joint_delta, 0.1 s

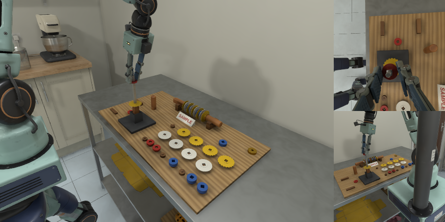R joints -39 16 -40 107 31 67 62, 444 119 240, -6 31 -95, 97 23 1, 30. Torso joints 393. Base. Camera 92 -548 510, 54 68 -50, 79 -62 1

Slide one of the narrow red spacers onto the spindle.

R518534517535534447458490 B500500500
